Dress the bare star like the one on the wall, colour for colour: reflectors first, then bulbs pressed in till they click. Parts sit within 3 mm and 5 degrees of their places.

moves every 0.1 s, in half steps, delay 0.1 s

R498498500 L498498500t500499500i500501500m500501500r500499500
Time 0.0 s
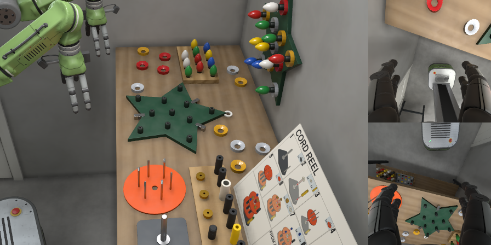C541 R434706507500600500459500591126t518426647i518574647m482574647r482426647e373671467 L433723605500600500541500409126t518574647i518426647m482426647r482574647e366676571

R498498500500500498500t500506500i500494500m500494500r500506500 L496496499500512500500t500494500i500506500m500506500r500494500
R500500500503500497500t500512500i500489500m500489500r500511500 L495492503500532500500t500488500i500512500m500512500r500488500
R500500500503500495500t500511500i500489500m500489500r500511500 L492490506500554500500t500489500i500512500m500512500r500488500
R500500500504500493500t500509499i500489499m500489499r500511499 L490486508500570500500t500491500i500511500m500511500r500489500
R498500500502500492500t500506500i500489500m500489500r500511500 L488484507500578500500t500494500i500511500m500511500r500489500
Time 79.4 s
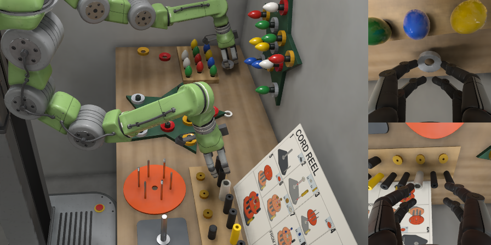C541 R542727462534594505487500599061t518462647i518538647m482538647r482462646e450701463 L565745620534594499502500600043t518529647i518470647m482485643r482515644e472682590

L453440428500496500500t500489498i500515497m500503499r500497499e459532458
L444468415500494502500t500488497i500517496m500505498r500495498
L441484410500494502500t500487497i500518496m500506498r500494498
L439498408498494501500t500487496i500520495m500505498
L439500408498494501500
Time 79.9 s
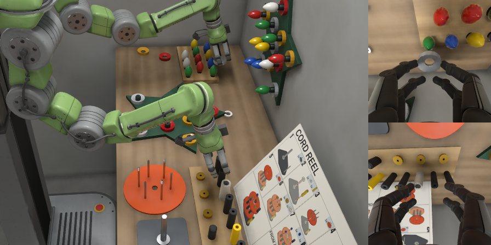C541 R541727462534594505487500599061t518462647i518538647m482538647r482462646e451702463 L553732603535594502497499600042t518528647i518470647m482485643r482514643e460692578

L439502408498494501500i500519495m500501500
L439502408500494502500t500488497i500517496m500499501r500501500
L439504408t500489497m500498501r500502500
L439504408500496500500i500516496m500498501
L439510410498494500500t500490497m500497500r500503500
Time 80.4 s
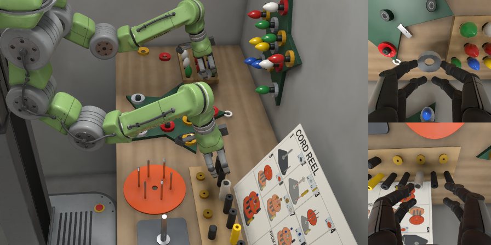C541 R541727462534594505487500599061t518462647i518538647m482538647r482462646e451701463 L538732579534594504492499600042t518528647i518470647m482487643r482512643e444699567

L441516410498494501500t500489497i500517496m500499500r500501500
L446534422498494501500t500487497i500519495m500502499r500498500
L457546437t500487496
L474548463500498502500t500489497i500517496m500501500r500500501
L489538485t500493498i500512497m500494502r500506502
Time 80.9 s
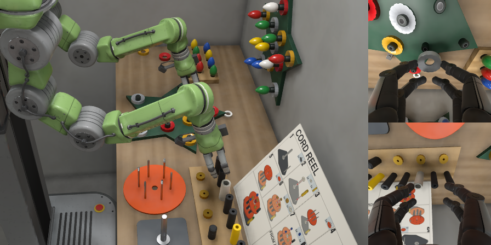C541 R541727462534594505487500599061t518462647i518538647m482538647r482462646e451701463 L524738559534594505487500599042t518528647i518470647m482487643r482513643e430703561

L498522500t500494499i500510498m500492503r500508502
L500510502498500500500m500493502
hold
hold
hold
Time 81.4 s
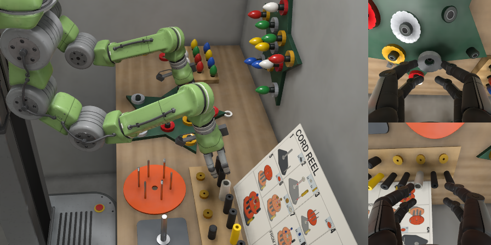C541 R542727462534594505487500599061t518462647i518538647m482538647r482462646e451701463 L523744557534594505486500599043t518529647i518470647m482480645r482520645e428705561

hold
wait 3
L500502502
L500506502
L498514501
L498522501
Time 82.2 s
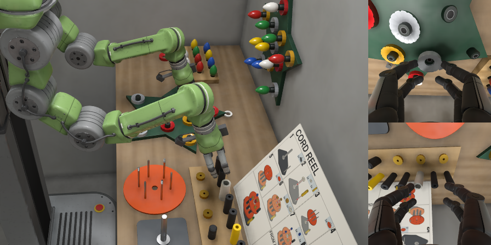C541 R541727462534594505487500599061t518462647i518538647m482538647r482462646e451701463 L524745557534594504486500599043t518529647i518470647m482479645r482520645e428705561

L498526501
L498524500
L498514500
hold
hold
